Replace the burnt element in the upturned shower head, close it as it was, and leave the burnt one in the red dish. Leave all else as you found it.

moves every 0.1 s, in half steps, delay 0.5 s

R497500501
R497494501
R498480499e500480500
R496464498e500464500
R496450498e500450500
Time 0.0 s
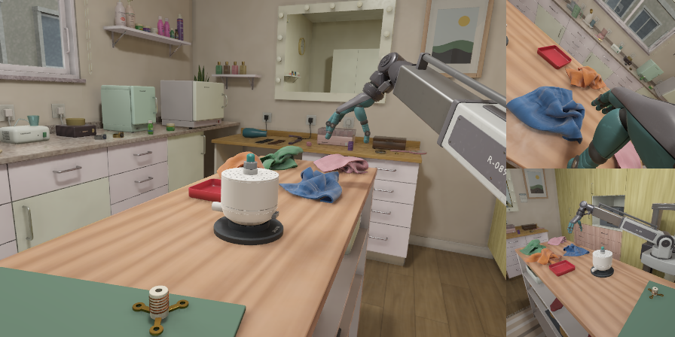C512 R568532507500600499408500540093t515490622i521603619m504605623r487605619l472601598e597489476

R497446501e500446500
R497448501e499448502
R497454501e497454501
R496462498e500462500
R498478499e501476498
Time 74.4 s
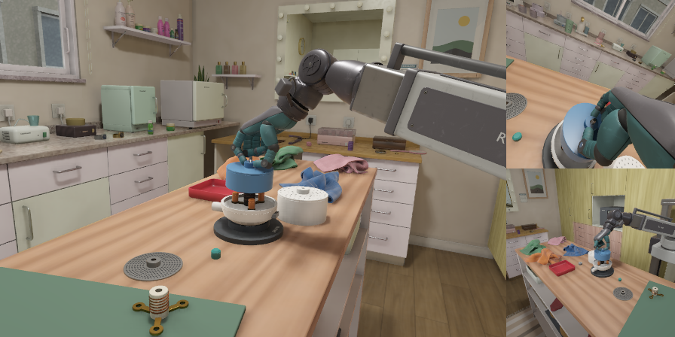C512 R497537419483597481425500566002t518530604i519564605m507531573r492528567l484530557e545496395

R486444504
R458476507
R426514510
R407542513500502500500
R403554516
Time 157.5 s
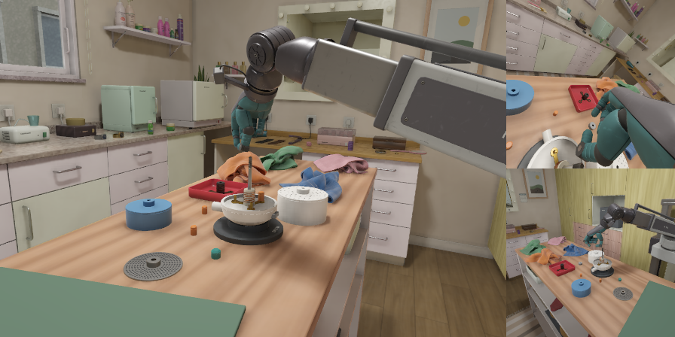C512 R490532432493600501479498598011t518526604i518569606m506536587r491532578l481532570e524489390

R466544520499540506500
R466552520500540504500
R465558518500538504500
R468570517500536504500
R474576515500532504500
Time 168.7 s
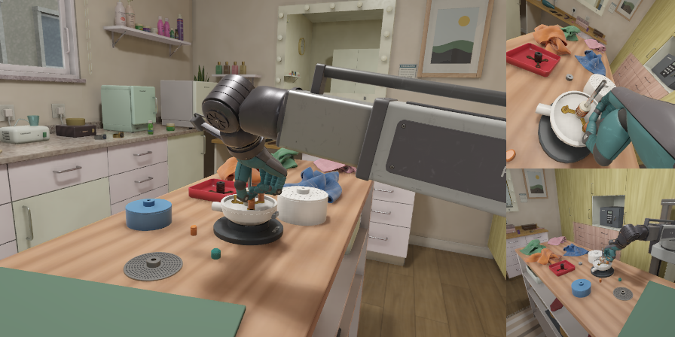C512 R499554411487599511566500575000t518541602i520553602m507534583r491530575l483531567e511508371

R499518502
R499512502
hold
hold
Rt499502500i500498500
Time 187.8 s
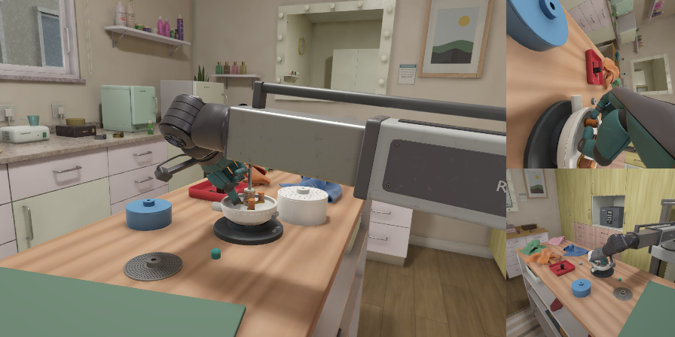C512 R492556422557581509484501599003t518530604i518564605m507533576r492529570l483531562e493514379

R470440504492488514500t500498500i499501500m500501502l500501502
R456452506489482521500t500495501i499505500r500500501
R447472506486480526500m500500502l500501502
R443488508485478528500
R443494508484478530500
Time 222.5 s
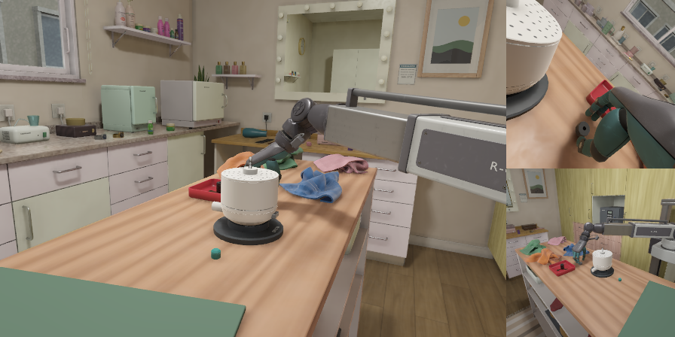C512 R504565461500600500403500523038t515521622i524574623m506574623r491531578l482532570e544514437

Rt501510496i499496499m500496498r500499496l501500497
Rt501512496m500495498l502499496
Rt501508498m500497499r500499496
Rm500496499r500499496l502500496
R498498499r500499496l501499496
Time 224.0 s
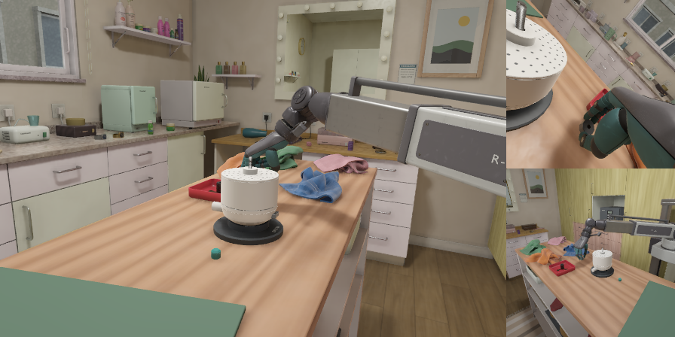C512 R503554455500600500401500517021t516529622i523564623m506566623r492529569l484530560e544508433

R486430424499478502500
R487436423500478500500
R485460426498478499500
R488486439498482499500
R492510464497488501500
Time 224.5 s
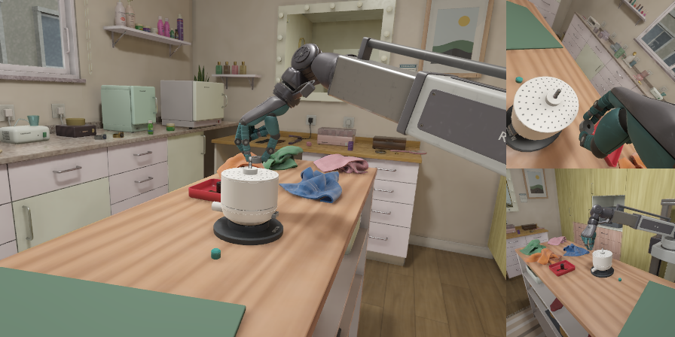C512 R500534437500600501400500500021t516529622i524564623m507566623r492528565l483531557e542491422

R496524486t500508498m499495498
R497524501t500507498i499497499m499496498r500501498
R499514502
R499504502
hold
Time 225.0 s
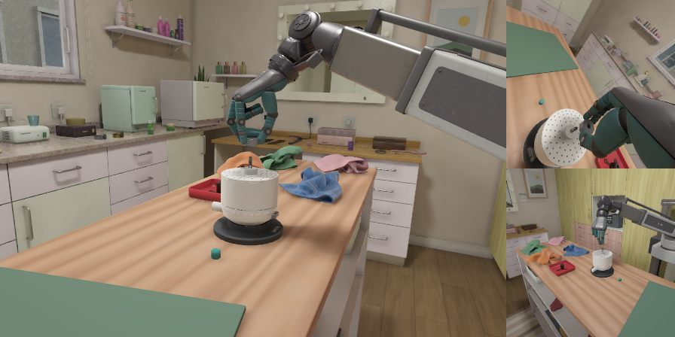C512 R497523419499600501402500482021t516529622i524564623m507566623r492528565l483531557e539480410

hold
hold
hold
hold
hold
R500502500502500501500
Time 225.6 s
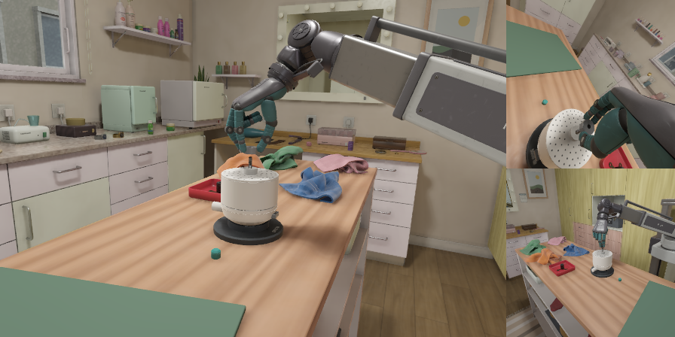C512 R497526419499600500402499481021t516529622i524564623m506566622r492529564l483531557e539484409

R500502500504500502500
R500504500504500505500
R500506500
R500510500
R499514502502500501500
R499514502
R497512501
R497510501t500508498i499496499
Rt500507498
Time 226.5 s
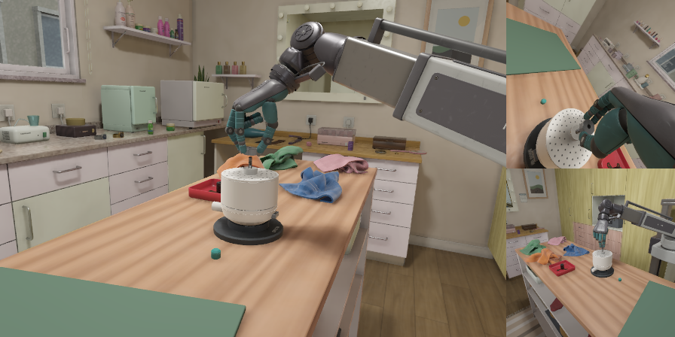C512 R497527418497600502402497481021t516529622i524564623m506566622r492529564l483531557e541485408

Rt500508498
Rt499507498
R499502502
R498510504497500496500t500509498
R496518503496500495500t500507498
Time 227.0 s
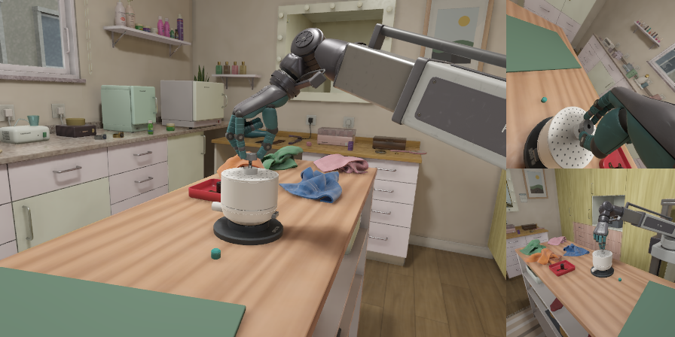C512 R497530418496600503402497481021t516529622i524564623m506566622r492529564l483531557e541487407

R496518503496500495500
R498512504497500496500t499509497i500495499
R498506504t499508498i500496499
Rt499509497i499495499
Rt499510497i499494499m501495499
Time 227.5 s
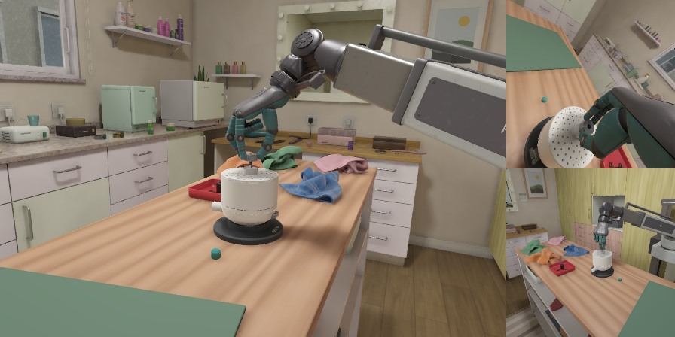C512 R497531418497600502402498481021t516529622i523564622m506566622r492529564l483531557e541488408

hold
R497502501500508500500t499512496i499493498m500494498
R497504501500546500500t499516495i498491498m499493497
R499504502500588500500t500512496i499494499m500494498
R499504502500610500500t500504499i500499500m500499500r500500499
R498504504499608502500t501499500i500501500m501500500r500500501l501500500
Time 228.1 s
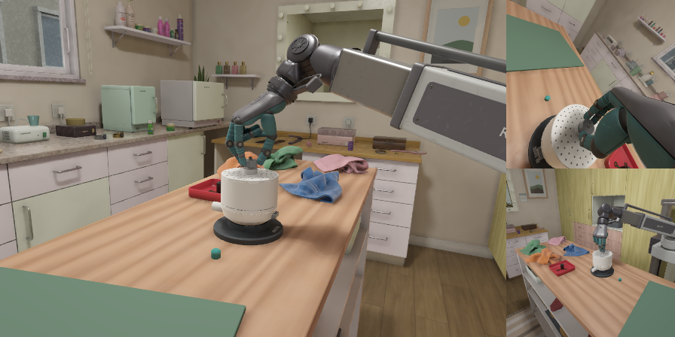C512 R497533418500600500402500481021t516529621i524564623m506566622r492529564l483531557e539489409

R498504504501570503500i500501500m500501500r499500500l500500499
R499504502502528501500t501499500i500501500r500500499l499500500
Rt501499500i500501500m500501500r500500499l500500501
Rt501497500i500503500m500503500l500500501
Rt501495500i500505500m500504500
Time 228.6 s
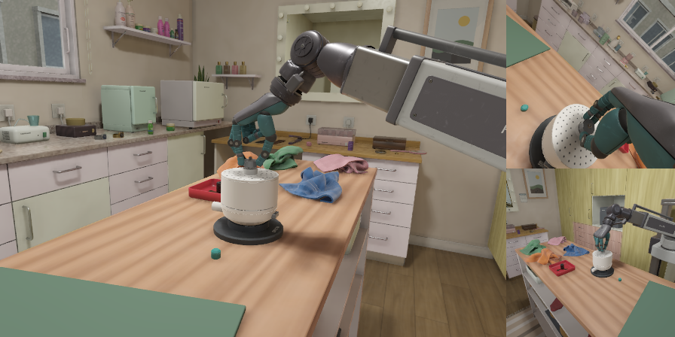C512 R497533418500600499409500541021t515529621i524564623m506566622r492529564l483531557e541490396

Rt500496500
Rt499498500i500504500m500503500r500500503l500500502
Rr500499506l500500505
R495500502r499501509l500500510
R472494501i499501500r499502509l500500510
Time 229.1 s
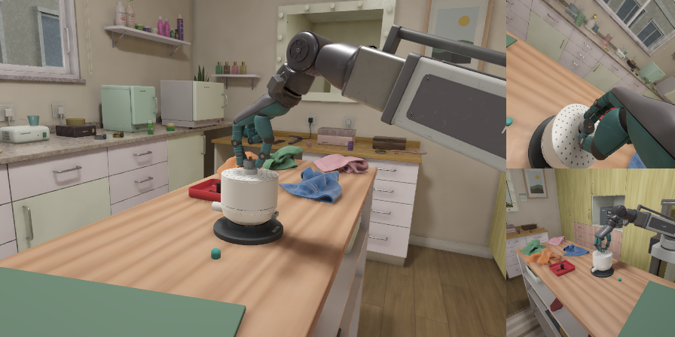C512 R497534418499600500419499559027t516526621i524567623m507569622r492529564l482531557e540491389

R453490502r499501504l500500506
R454492509r500501503l500501504
R467496519t500505500r500501502
R483498527t498507499r500501502
R496500532t496508499l500501502
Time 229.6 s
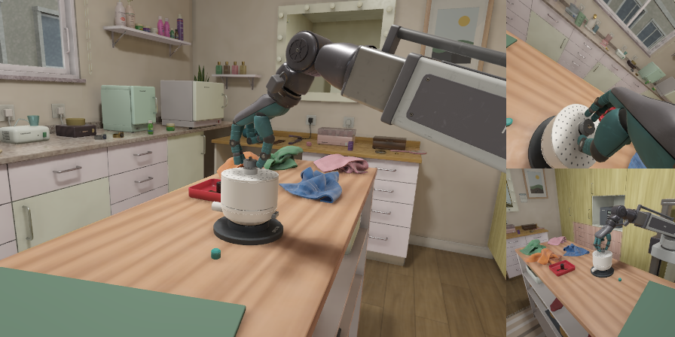C512 R497534419499600500419499559034t515523621i524572623m507572622r492529571l482531563e539491389

R508500532t494507499
R519502528t490505499
R529500518t490500500
R531500505t492496500
R529502493t495493501
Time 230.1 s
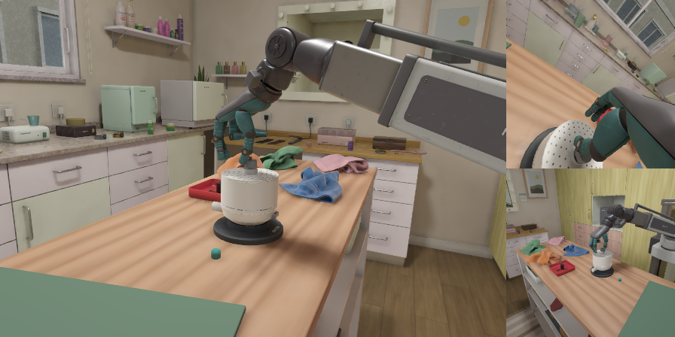C512 R488532421500600500419500559037t521520622i523572623m507572622r492531577l482532569e531489392

R522502485t498492501
R512502477t501493502
R504500472t503494502
R492500473t505495501
R480500478t507498501
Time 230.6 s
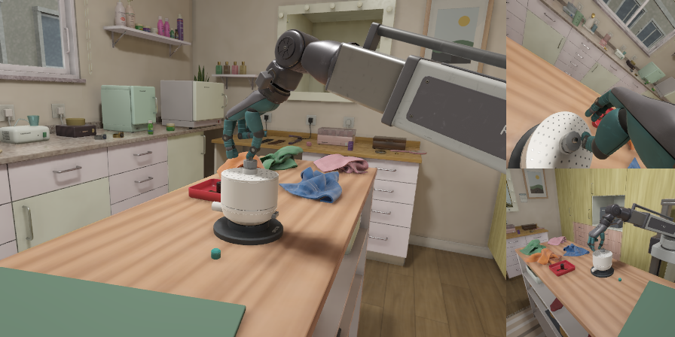C512 R493532426499600500419499559029t511529620i523572623m507572622r492531578l482532569e535489396

R473502488t506500500
R470502497t505502500
R472502510t503504499
R476500519t501506499
R485500528t500506499
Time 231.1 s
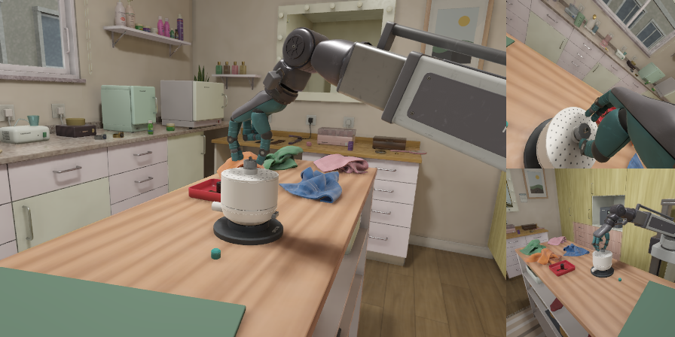C512 R495532420499600500419499559039t511519622i523572623m507572622r492531578l482532569e538489390

R495500531t497507499
R508500532t495507499
R520500527t491505499
R529500518t490500500
R531502505t492496501
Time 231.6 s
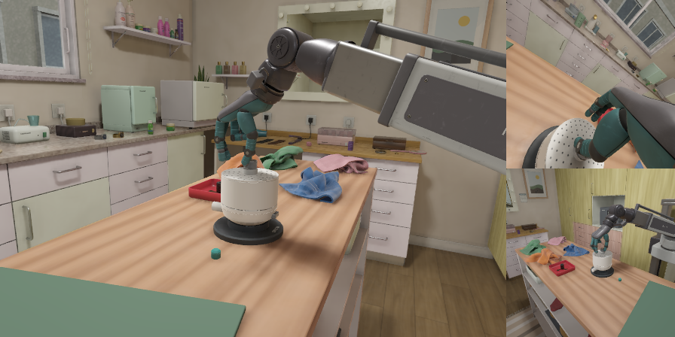C512 R489532420500600500419500559039t520518623i523572623m507572622r492531578l482532569e532489391

R529502493t494492501
R523500483t497490502
R513502475t500489502
R505502473t502490502
R496502478t505492502
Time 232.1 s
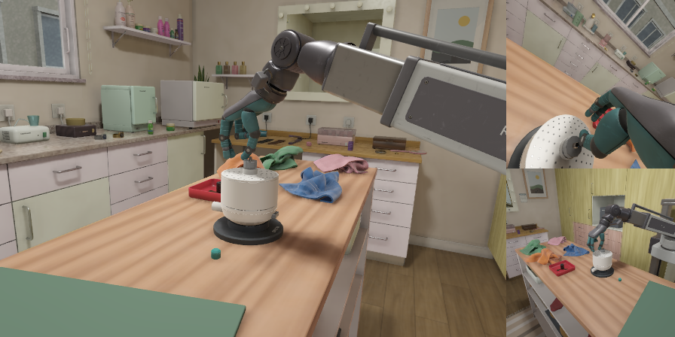C512 R492532426499600500419499559026t515532620i523572623m507572622r492531578l482532569e533489396

R491502488t506495501
Rt506499501
Rt505501500
Rt504504500
Rt503505499
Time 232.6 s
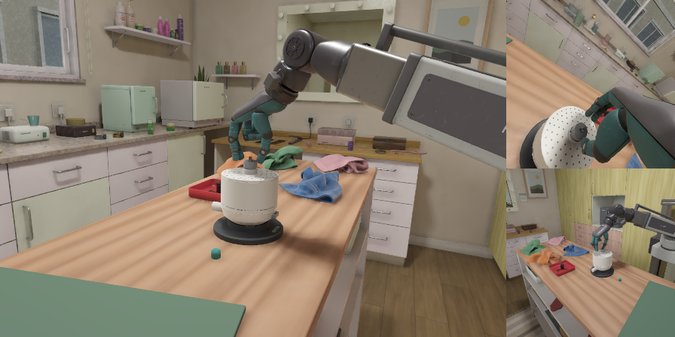C512 R496532421499600500419499559037t509520622i523572623m507572622r492531578l482532569e538490392

R495500497t502506499
R476500481t502507499
R457500470t501508499
R451502490t501508499
R457500520t499502500
R475500546t498499500l500500501
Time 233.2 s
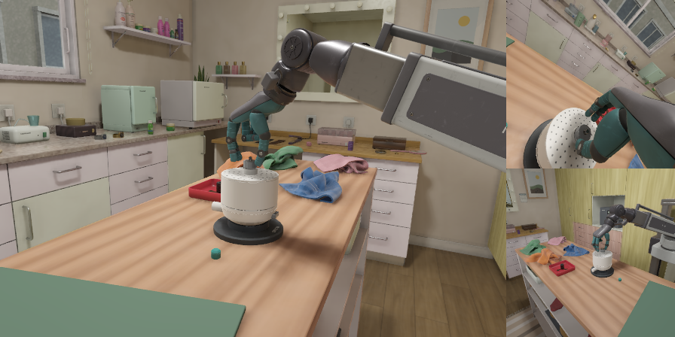C512 R495533420499600500419499559041t516517623i523572623m507572622r492531578l482532569e537490390

R494500554
R514500551
R529500538
R539500512
R540500485
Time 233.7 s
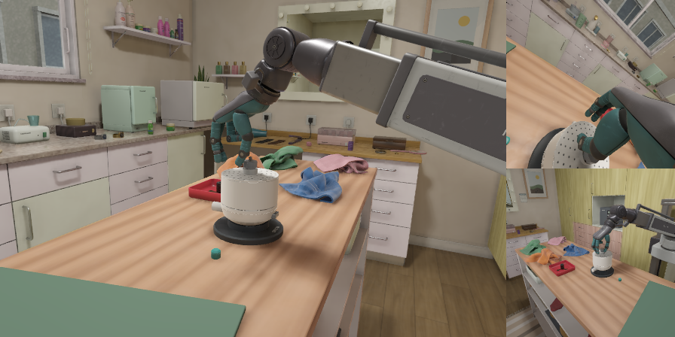C512 R486533418500600500419500559033t517525622i523572623m507572622r492531578l482532569e530489389

R534500475
R525502475t501496501
R512502473t503493502
R502502471t504492502
R492502477t506493501
